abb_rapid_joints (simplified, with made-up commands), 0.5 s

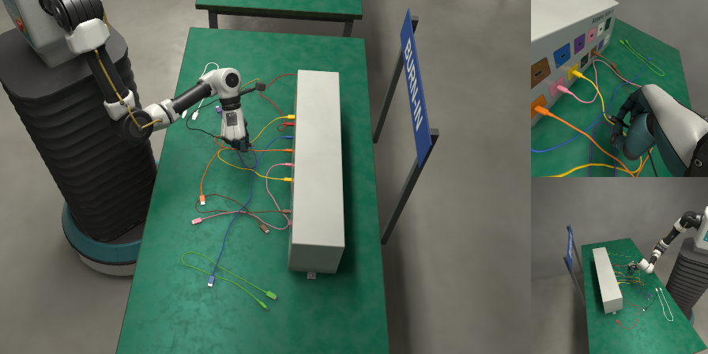R joints -5 26 98 -12 -108 135, 296 -498 88, 20 -19 -96, -68 -73 0, 1, tips 18 34 107, 19 54 109, 6 46 62, -10 43 56, -22 42 51. Torso joints 439. Base. Camera -326 -1278 1344, 39 42 -82, 77 -64 3
MoveAbsJ [-5.2,26.0,98.0,-11.6,-108.0,135.4], v10, fine, tool0;
g_MoveTo 1.1;
Set_thumb [17.7,33.8,106.9];
Set_index [18.6,54.1,109.1];
Set_middle [6.4,45.7,62.0];
Set_ring [-10.1,43.3,55.8];
Set_little [-22.2,41.9,50.7];
Set_torso [438.9];
Set_base [0.0,0.0,0.0];

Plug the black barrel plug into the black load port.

MoveAbsJ [-5.3,26.1,98.0,-11.5,-108.0,135.4], v10, fine, tool0;
g_MoveTo 0.0;
Set_thumb [17.9,43.8,100.8];
Set_index [22.7,38.7,98.2];
Set_middle [6.4,45.7,62.2];
Set_ring [-10.3,43.6,55.2];
Set_little [-21.6,42.3,50.1];
Set_base [-3.5,-7.0,0.3];
